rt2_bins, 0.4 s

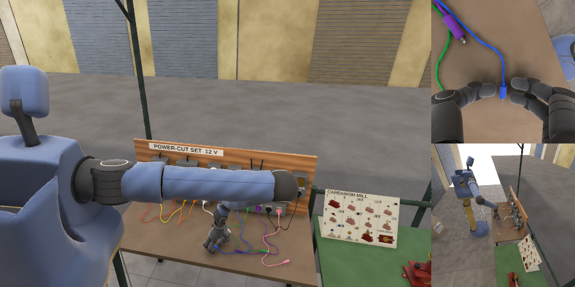R 446 -525 11, 10 10 -99, -73 68 0, 25, tips 0 -24 158, 15 23 160, -15 23 160. Base. Camera -585 -667 1197, 88 12 -46, 13 -99 -1

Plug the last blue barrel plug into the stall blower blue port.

0 128 128 122 128 128 128 219 128 128 128 128 127 128 128 127 128 128 128 128
